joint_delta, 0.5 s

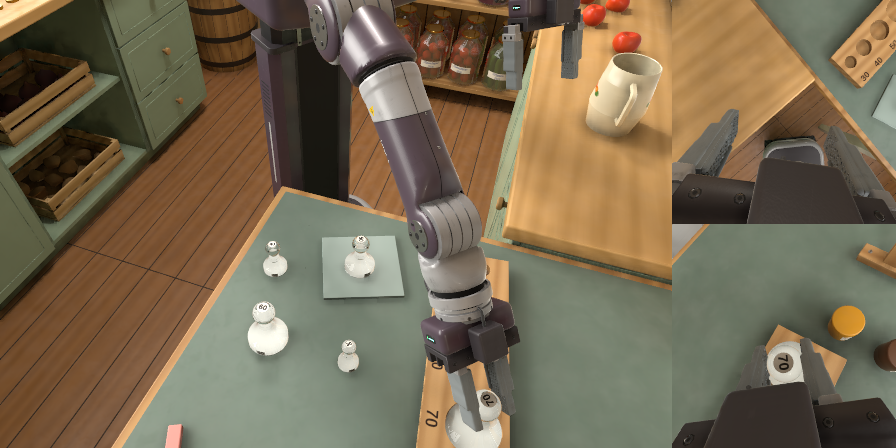R joints 10 90 9 27 -2 14 1, 746 -306 91, 63 -11 -77, -17 -99 1, 35. L joints -15 15 30 117 1 -6 -1, 439 88 247, 41 -11 -91, -26 -97 0, 94. Torso joints 811. Camera 844 -586 657, -57 39 -73, 56 83 0

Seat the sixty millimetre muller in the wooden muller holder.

R501489506508513499489513
